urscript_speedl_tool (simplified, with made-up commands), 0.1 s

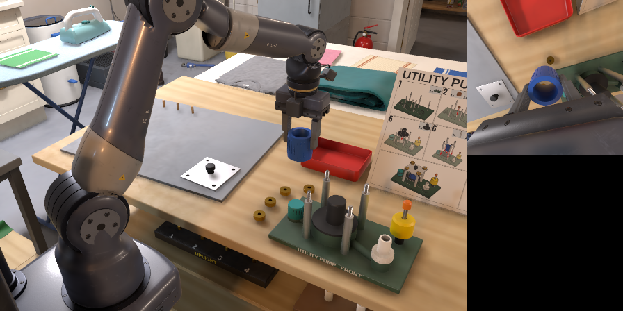R 136 499 864, 1 100 0, 82 -1 -57, 58. Base. Camera 651, -2 53 85, 100 4 0

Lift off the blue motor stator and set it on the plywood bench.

speedl(in_tool([0.106, -0.142, 0.177, 0.00, 0.00, 0.00]), a=5)
rq_move(144)
set_base([0.000, 0.000, 0.00])
